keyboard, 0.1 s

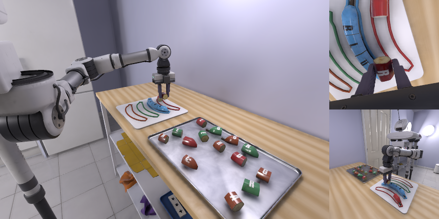R -8 297 800, 0 100 0, 92 0 39, 33. Base. Camera 379, -1 43 90, 100 2 0

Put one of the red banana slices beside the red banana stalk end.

> a4 f4 w16 x1
